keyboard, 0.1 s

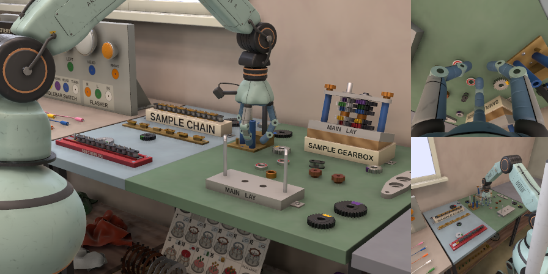R 117 418 1435, -2 100 -1, 47 2 88, 32, tips 0 -24 147, 20 12 146, -21 12 147. Base. Camera 480, 0 28 96, 100 1 0

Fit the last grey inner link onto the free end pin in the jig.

> d24 f1 s7
